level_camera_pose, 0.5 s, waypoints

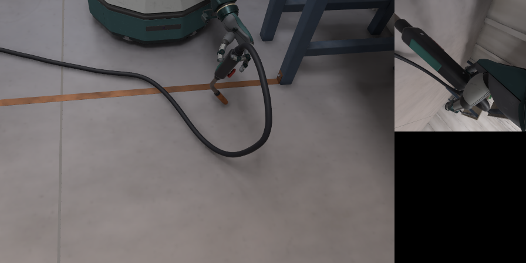R 184 773 796, -20 35 -91, 95 29 -10, 37, tips 15 3 124, 22 75 126, 5 35 106. Base. Camera 1102, 8 81 57, 100 -10 0
R546693449480535409595529490037t500500500i500500500m500500500 B500500500

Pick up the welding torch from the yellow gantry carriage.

R546694450480536409595529490023i499472491m500498498
